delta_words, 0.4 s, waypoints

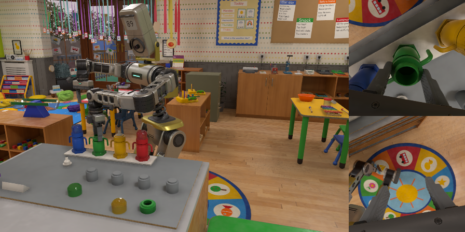R -518 349 1558, 0 100 0, -92 0 40, 65. L -372 462 1268, 0 100 0, 55 0 -84, 52. Base. Camera 571, 0 27 96, 100 0 0

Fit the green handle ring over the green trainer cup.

R right 0 tipaway 0 L down 6 tipaway 0 open 16 B500500500
